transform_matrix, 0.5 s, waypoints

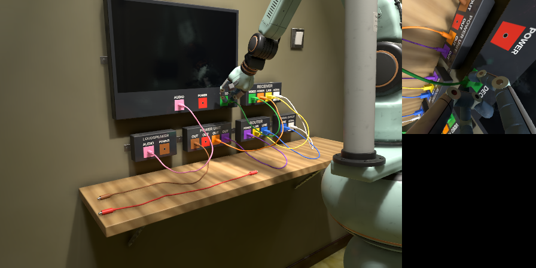R 526 40 1048, 68 0 -73, 73 -3 68, 23, tips 0 28 102, 15 -1 145, -15 -1 145. Base. Camera -368 763 1171, 81 -54 -22, -56 -83 -1
matrix: 0.023 0.731 0.682 0.526 1.000 -0.031 0.000 0.040 0.022 0.682 -0.731 1.048; gripper: 0.023; thumb: 0.000 0.028 0.102; index: 0.015 -0.001 0.145; middle: -0.015 -0.001 0.145
base: 0.000 0.000 0.000

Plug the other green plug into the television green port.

matrix: 0.023 0.730 0.684 0.535 1.000 -0.031 0.000 0.040 0.021 0.683 -0.730 1.047; gripper: 0.009; thumb: 0.000 0.029 0.102; index: -0.004 -0.001 0.136; middle: 0.004 -0.001 0.137
